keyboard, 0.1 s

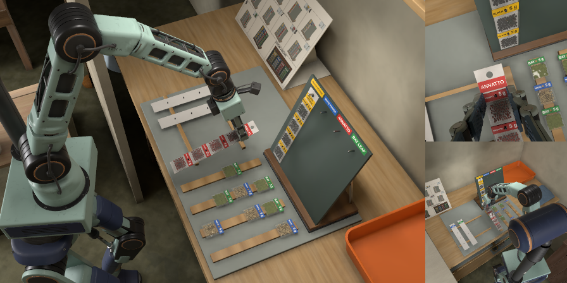R 44 1127 883, 24 97 9, 35 0 -94, 36. Base. Camera 1303, -2 80 60, 100 3 0

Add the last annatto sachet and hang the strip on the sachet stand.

> d2 r17 s18 i1 l3 x5
